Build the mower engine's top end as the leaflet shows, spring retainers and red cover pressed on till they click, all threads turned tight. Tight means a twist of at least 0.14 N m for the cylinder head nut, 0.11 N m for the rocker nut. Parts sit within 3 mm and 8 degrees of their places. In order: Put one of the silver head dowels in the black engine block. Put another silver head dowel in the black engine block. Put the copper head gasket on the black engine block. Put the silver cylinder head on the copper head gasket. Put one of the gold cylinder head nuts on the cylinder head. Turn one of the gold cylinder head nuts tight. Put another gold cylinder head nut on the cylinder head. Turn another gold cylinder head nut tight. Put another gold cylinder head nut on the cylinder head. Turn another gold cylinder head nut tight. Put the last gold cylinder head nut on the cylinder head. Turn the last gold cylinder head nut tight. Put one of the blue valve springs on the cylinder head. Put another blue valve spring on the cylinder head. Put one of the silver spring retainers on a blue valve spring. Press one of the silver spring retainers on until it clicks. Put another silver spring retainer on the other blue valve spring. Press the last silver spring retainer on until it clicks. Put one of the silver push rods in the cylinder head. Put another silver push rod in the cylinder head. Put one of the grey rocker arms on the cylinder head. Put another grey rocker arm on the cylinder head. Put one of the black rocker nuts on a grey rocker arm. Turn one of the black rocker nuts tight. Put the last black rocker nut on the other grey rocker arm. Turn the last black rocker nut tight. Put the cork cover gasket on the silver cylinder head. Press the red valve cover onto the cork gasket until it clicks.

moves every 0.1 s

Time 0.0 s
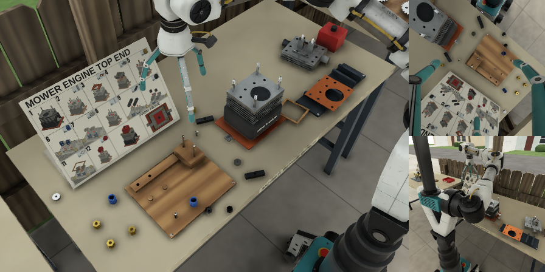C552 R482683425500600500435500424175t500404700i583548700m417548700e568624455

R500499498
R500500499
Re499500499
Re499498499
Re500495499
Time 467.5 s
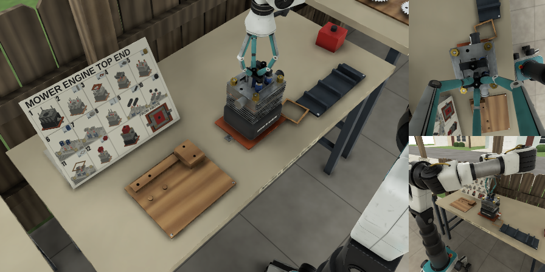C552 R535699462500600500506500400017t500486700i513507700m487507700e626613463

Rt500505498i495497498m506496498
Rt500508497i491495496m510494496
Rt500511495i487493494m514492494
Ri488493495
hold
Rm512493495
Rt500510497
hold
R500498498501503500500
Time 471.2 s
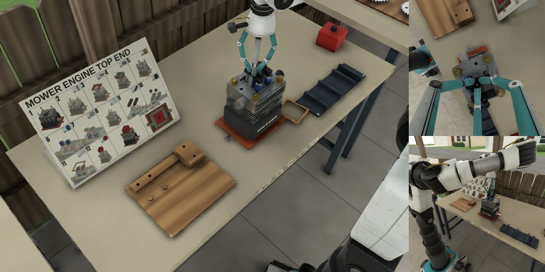C552 R535699462500600500522500598010t500488699i511504699m491507699e624607461

R499498498500529500500
R499498498500529500500
R499498498500530500500i473491489m520479488
R499498498500528500500e502497499
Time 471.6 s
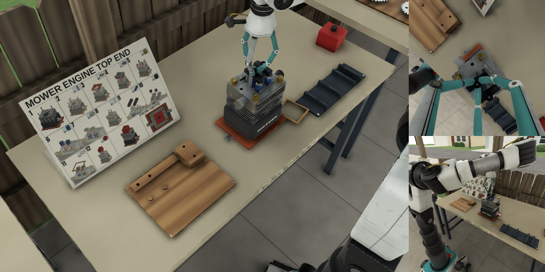C552 R535699462500600500551500586011t500489699i512504699m492508699e624606461

R499498498500521500500i473493489m519478488
hold
Ri472494488m518477488
hold
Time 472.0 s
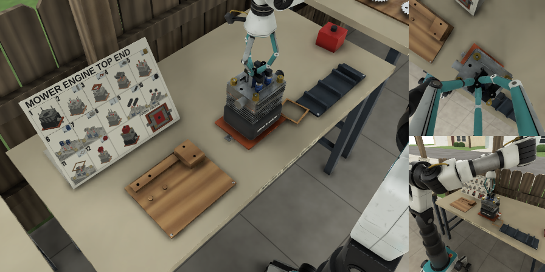C552 R535699461500600500565500576011t500489699i512503699m492508699e624605461

Rt501518493i471495488m517475488
hold
Rt501513495i479494492m513481492
Rt500505499i492499498m505493498
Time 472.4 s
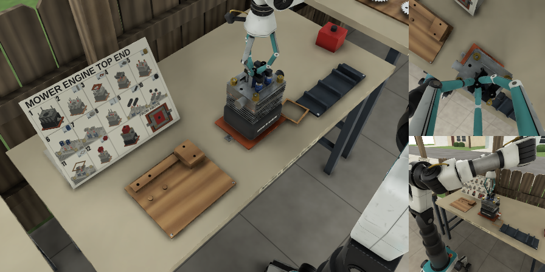C552 R535699461500600500566500576011t500488699i512504699m492508699e624605461

Rt500499500i501500500m500501500
R499498499t500499500i501501500m499501500
Rt500498500i501501500m498500500
Rt500498500i502501500m498500500
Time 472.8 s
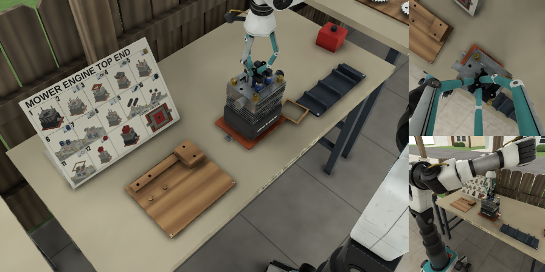C552 R535699462500600500566500576016t500486699i514505699m490510699e624605461

Rt500494500i504503500m494501500
Rt500493500i504504500m491501500
Ri503504500m493501500
hold
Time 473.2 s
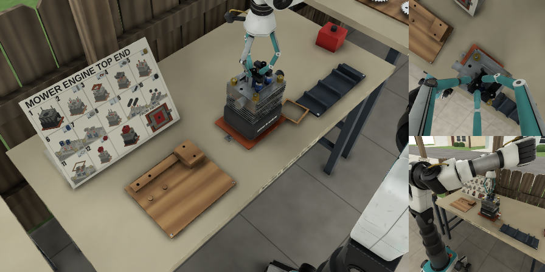C552 R535699462500600500566500576030t500479699i519509699m482511699e624605461

Ri500502500m499500500
Rm500499500
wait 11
R500490498
R500480498
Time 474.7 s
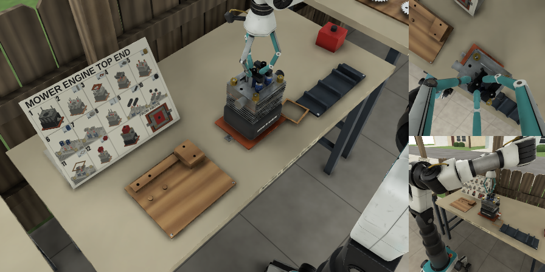C552 R535698462500600500566500576029t500479699i518510699m482511699e624605461

R500472498
R501471498
R501478498
hold
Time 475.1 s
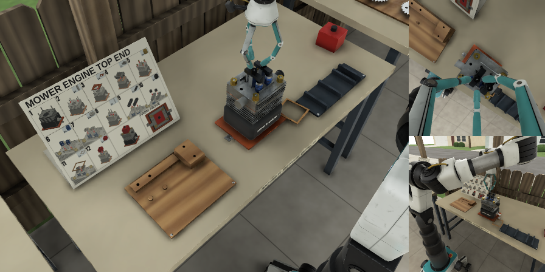C552 R535690462500600500566500576029t500479699i518510699m482511699e625603460

hold
hold
hold
Rt500499501i501501501m499500501
Rt500489503i510506503m490505503
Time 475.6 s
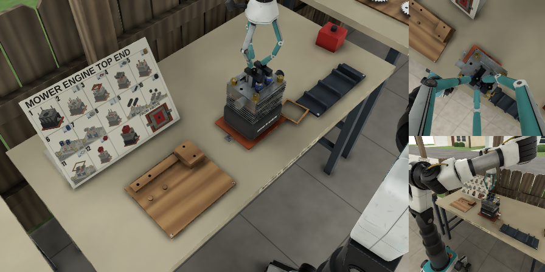C552 R535689461500600500566500576031t500478700i519511700m481511700e625602460

Rt500465506i531518506m470517506
Rt500445503i551529503m450529503
Rt500444498i553530497m447531497
Rt500460494i535520494m464521494
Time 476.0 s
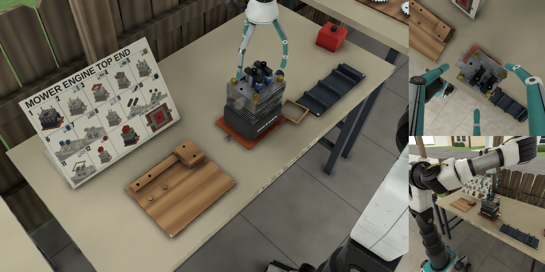C552 R535689461500600500566500576158t500416703i575543703m426543703e625602460

hold
hold
hold
R514499501500485500500t500503500i498499500m502499500
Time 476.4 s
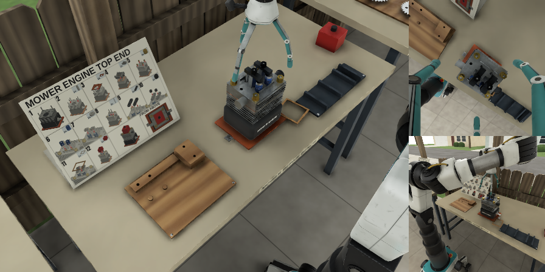C552 R535689461500600500565500576175t500404699i583548700m417548700e625602460

R529500504500470500500t500509500i493496500m507496500e532512499
R545502507500455500500t500512500i490494500m510495500e547519497
R554503508499447500500t500512500i490495499m509495499e556523494
R557503508499442500500t500512500i491495499m509495499
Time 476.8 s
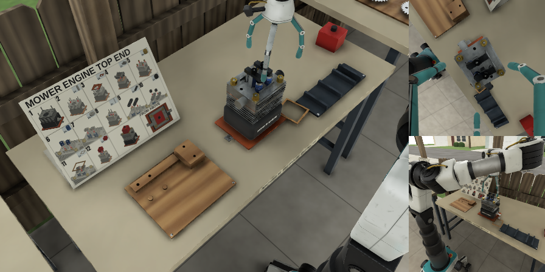C552 R548690464500600500525500597152t500418700i571541699m428542700e637607459

R558503508499440499500t500512500i490494500m509495500
R558504508499439499500t500512500i489494500m510494500
R558506508499439499500t500512500i489493500m511494500
R557518508499440499500t500512500i489494500m510494500
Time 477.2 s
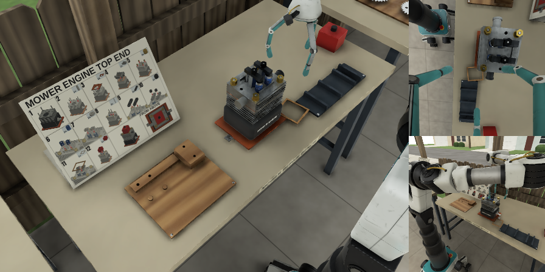C552 R566692467501600499461501592121t500434700i558533699m441534699e654617456

R554533507499444499500t500511500i490494500m510494500
R542546505499455499500t500505500i495497500m504497500
R529552503500469500500t500503500i496498500m504497500
R516552501500482500500t500503500i496498500m503498500
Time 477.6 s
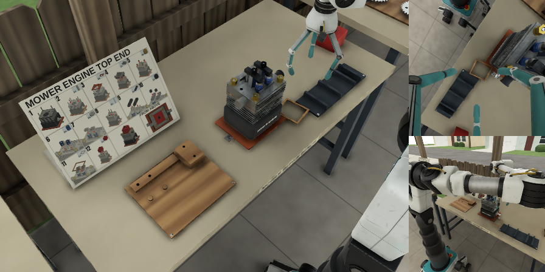C552 R579706470501600498424502565104t500442700i550529699m448530699e666628451

R507547500t500510500i488493500m512493500
R503533499t500502500i498499500m502499500
Rt500497500i503502500
hold
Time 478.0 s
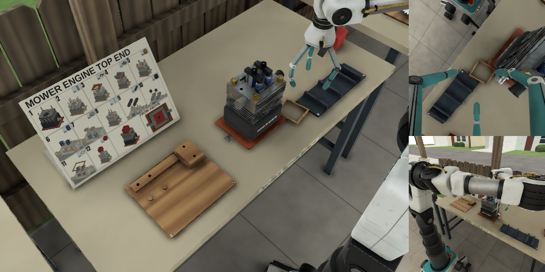C552 R580716470502600498421502561098t500444700i547527699m452528700e667630450

hold
hold
hold
R500514498
R500530498
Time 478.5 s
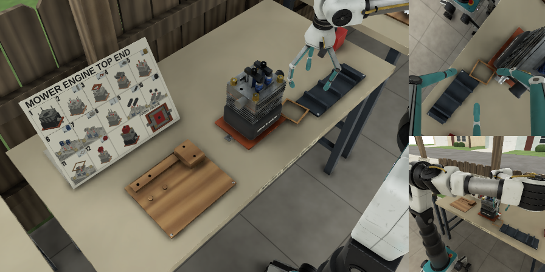C552 R580717470501600498421502561101t500443700i549528699m451528699e667631450

R501547499
R501555499
R501560499e488510506
R501561498501500500500
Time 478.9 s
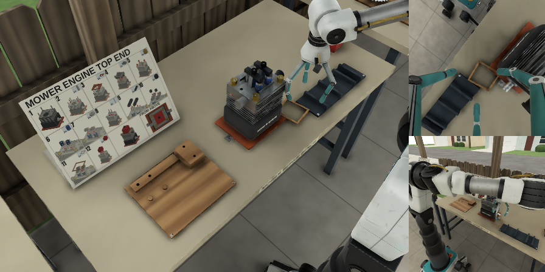C552 R580733470502600498421503561101t500443700i549528699m451528699e664632452

R501558498e486514507
R500552498
R500543498
R500534498
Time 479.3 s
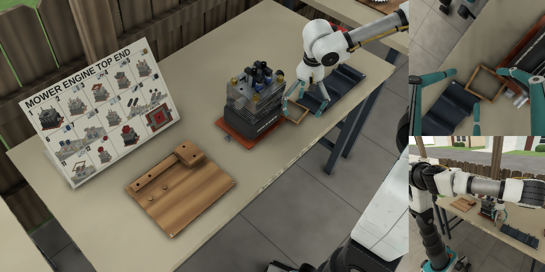C552 R580750470502600498421503561101t500443700i549527699m451528699e659636455

R501522498
hold
R500504499
Ri500502500
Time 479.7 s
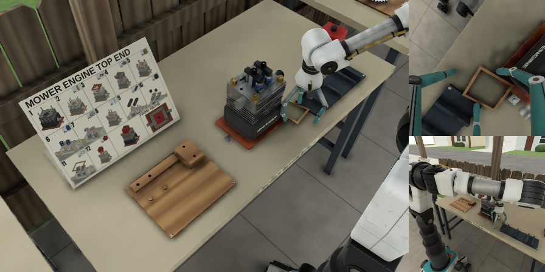C552 R581756469502600499421502561101t500443700i549528699m451528699e657637456

hold
Rt500503500i497500500m503499500
Rt500508500i492496500m508496500
Rt500512500i489494500m511494500
Rt500501500i497499500m502499500
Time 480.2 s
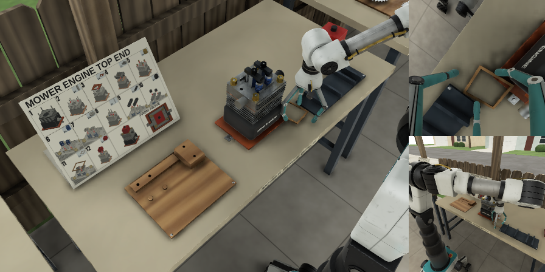C552 R580756470501600499421502561086t500451700i544524699m458524699e657637456

Rt500506500i492496500m507496500
Rt500506499i491496499m507496499
Rt500508499i489495499m509495499
Rt500508499i487494499m509495499
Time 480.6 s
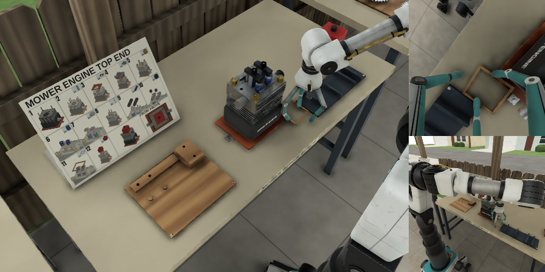C552 R580756469502600499421502561071t500458699i539522699m466520699e657637456

R501499499t500499501i498500501m497502501
R501497499
R501495499
R501491499
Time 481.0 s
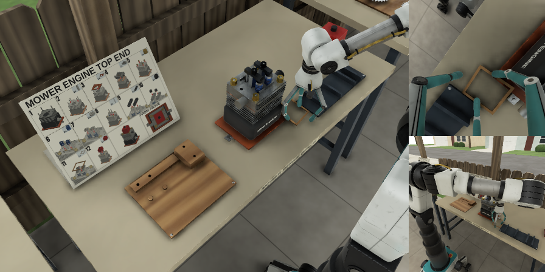C552 R580756469502600499421502561074t500457700i539522700m464521700e657637456

R500488499i497499500
R500486499
R500486498i499500500
R500489498i501500500
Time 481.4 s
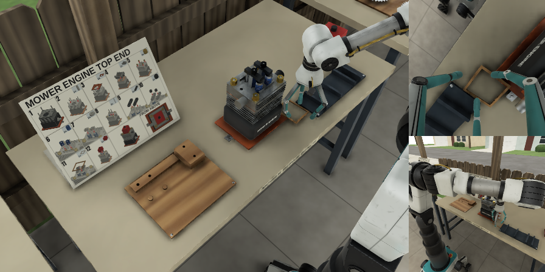C552 R580752470502600499421502561073t500457700i537521700m463521700e659636455

hold
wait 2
R500498499
hold
hold
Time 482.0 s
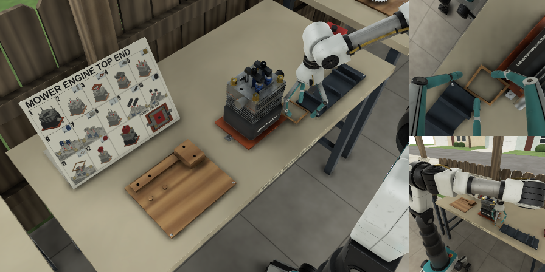C552 R581751470502600499421502561073t500457700i537521700m463521700e660636455

hold
R501501492499488500500
R502503484497476500500
R504506476496464501500
R505507473495458501500
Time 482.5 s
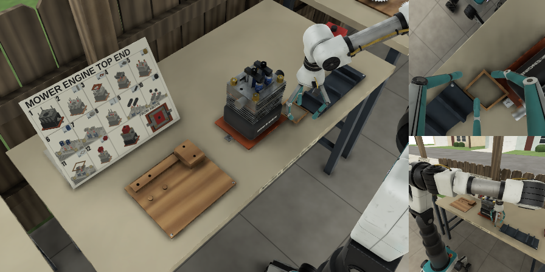C552 R581752466502600497411503545073t500457700i537521700m463521700e660636454

R504509476496463501500
R503510482497471501500
R501512489
R501512494499491500500
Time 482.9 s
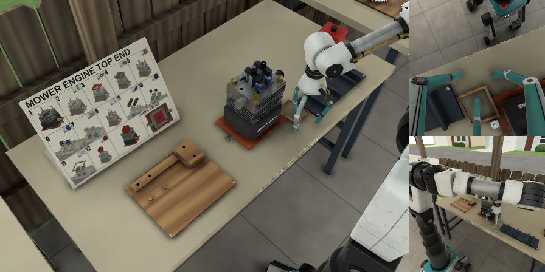C552 R582755460503600494401503512073t500457700i537521700m463521700e660637454

R501509497
R501505497
R503502492
R505500487
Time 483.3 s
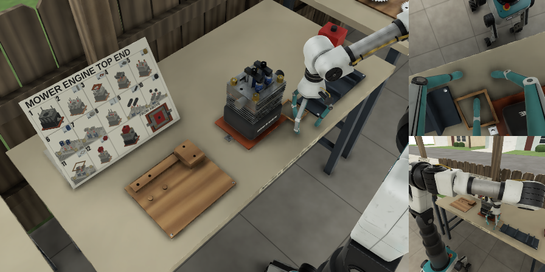C552 R582757459503600494400503509074t500457700i537521700m462522699e659638455

R508500482
R509500481
R510500480
R509500480m502499500
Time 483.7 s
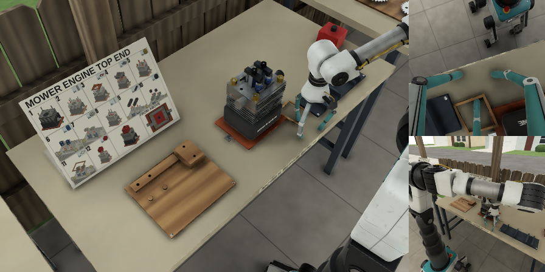C552 R585757454503600494400503509074t500457700i537521700m462522699e662638453

R509500479
R509500479
R509500479
R509500479
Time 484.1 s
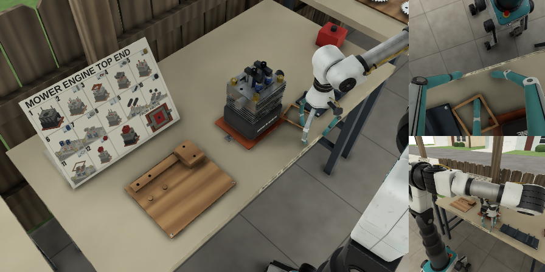C552 R587757449503600494400503509074t500457700i537521700m462522699e664639452

R509500479
R509500481
R507500485m502499501
R504500491
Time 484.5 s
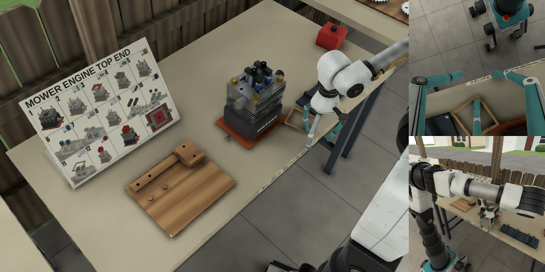C552 R590757443503600494400503509074t500457700i537521700m462522699e667639450

R500497499
R498494504499501500500t500497500i502502500m501499500
R497484509500507499500t500491500i507504500m495503500
R496474512501515499500t500486500i512507500m488507500
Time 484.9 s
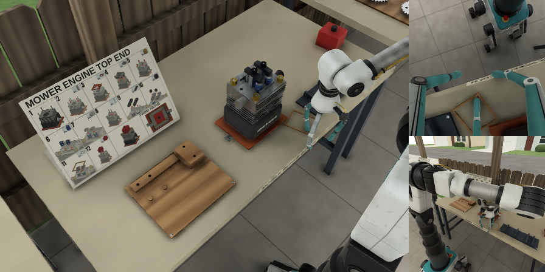C552 R590756444503600494401503510078t500454700i540523700m462522700e668639450

R496470517503528499500t500487500i512507500m487507500
R496472522504540499500
R496476526505546499500
R496480525504545499500
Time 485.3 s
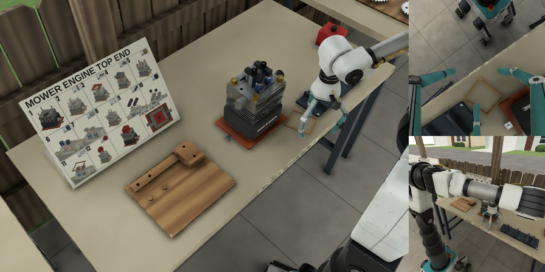C552 R588748451502600496410503544105t500441700i551530700m449529700e670637448

R497485518503533499500
hold
R499496503501508500500
hold
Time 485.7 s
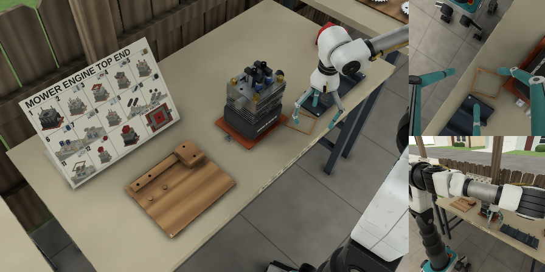C552 R588744456502600498426503568105t500441700i551530700m449529700e671637448

hold
R500499499
R500500500500499500500t500502500i498499500m502499500
R501509504500492500500t500503500i496497500m504498500
R502519509500484500500t500509499i489494499m511494499
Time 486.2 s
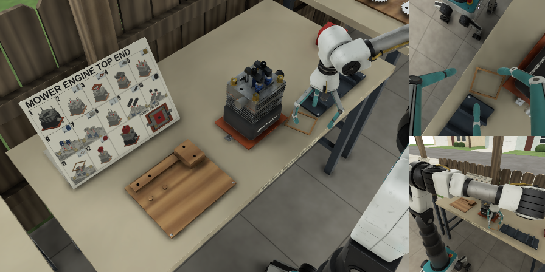C552 R587745456502600498426502567102t500442700i550529700m450528700e670637448

R502527511500480500500t500501500i498499500m502499500
R503529510500481500500i503502500m497502500
R502527506
R501524502501493500500
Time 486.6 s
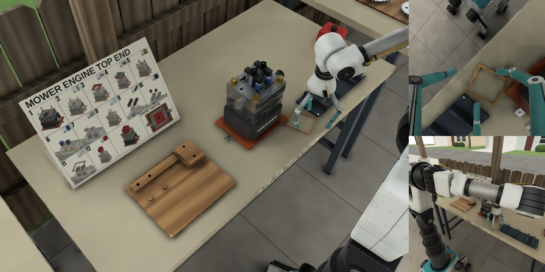C552 R588754459502600498414503552100t500444700i549528700m452528700e667638450

R501516501
Rt500502500i498499500m502499500
Rt500508500i493496500m507496500
Rt500511500i490494500m510494500
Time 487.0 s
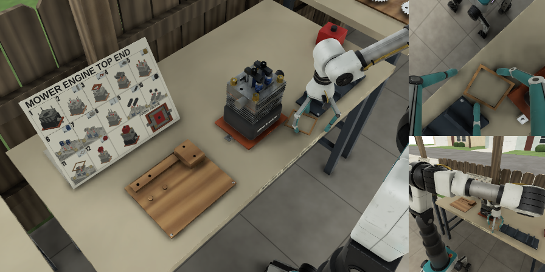C552 R588758460502600499413502549096t500446700i548528699m453527700e666639451

Rt500511500i490494500m510494500
Rt500503499i494497499m506497499
Rt500508499i486493499m514493499
Rt500508498i485492498m515492498
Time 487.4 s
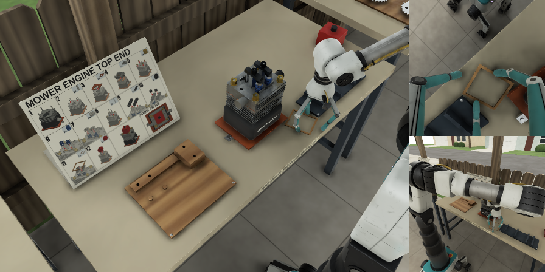C552 R588758460502600499413502549082t500456699i543524699m457523699e666639451

Rt500511499i482491498m518491498
Rt500507499i480492498m519492498
Rt500505499i479492497m521493497
Rt500504499i477492497m522493497
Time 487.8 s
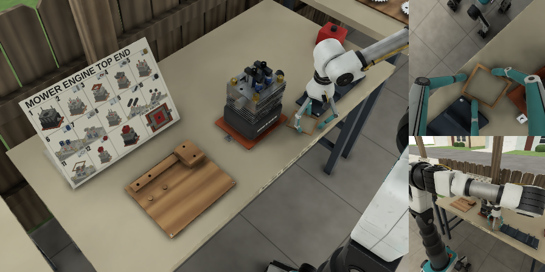C552 R588758460502600499413502549071t500468698i543519699m457518699e666639451

R500498498t500504499i476492496m524493496
R500495498t500488502i494503500m506504500
R500492498i493504500m507504500
R500488498i492505500m508505500
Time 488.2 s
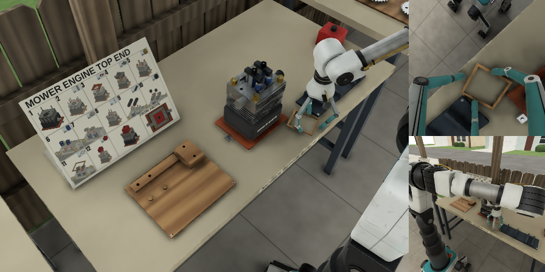C552 R588757460502600499413502549077t500460699i543520699m457521700e666639451

R500486498i490504500m510503500
R500485499m511502500
R500488499i488501499m512501499
Rm513499499
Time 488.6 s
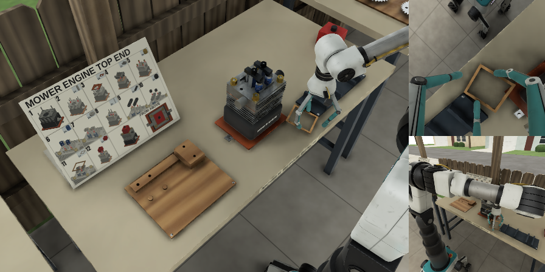C552 R588753460502600499413502549082t500457699i543525700m457525700e668638450

Ri486498499m514497498
Ri485497499m515497498
Ri484496498m516496498
Ri483496498m517496498
R500497499i482495498m518495498
